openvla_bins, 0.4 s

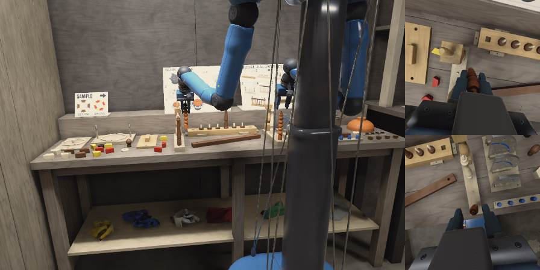R 416 -153 1463, -2 76 64, 100 -5 8, 42. L -95 -137 1577, -1 83 56, 99 -5 9, 24. Base. Camera 478, -3 -96 -27

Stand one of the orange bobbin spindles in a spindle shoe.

128 128 128 128 128 128 115 183 111 173 128 128 128 3 128 128 128
